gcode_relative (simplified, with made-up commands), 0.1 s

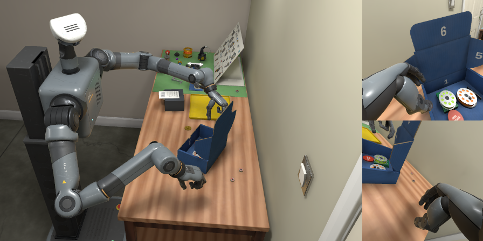R 551 -271 916, 0 8 -100, 96 29 3, 31, tips 17 23 124, 26 71 125, 6 70 125, -13 40 66. L 667 132 943, -12 -40 -91, -90 44 -7, 49, tips 17 -14 124, 27 -80 125, 6 -80 125, -13 -40 67. Base. Camera 517 -1138 1893, -1 80 -61, 100 3 3

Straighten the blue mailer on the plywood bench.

T1 G91 G1 X-0.6 Y0.1 Z0.3 A0.0 B0.0 C0.0 S31.3
T2 G91 G1 X-0.6 Y0.1 Z0.3 A0.0 B0.0 C0.0 S48.7
M100 (base) -23.0 -0.4 2.1
